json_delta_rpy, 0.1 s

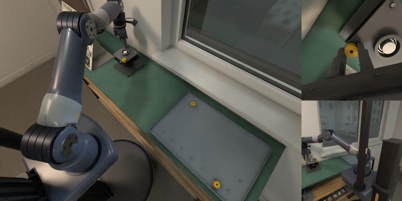R 610 375 122, 0 0 -100, -53 -85 0, 24. Base. Camera 207 -304 691, 32 40 -86, 70 -71 -7

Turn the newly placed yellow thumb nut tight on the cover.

{"arm": {"position": {"x": 0.0, "y": -0.4, "z": -0.9}, "rotation": {"roll": -0.1, "pitch": 0.1, "yaw": 0.2}, "grip": 0.13}}
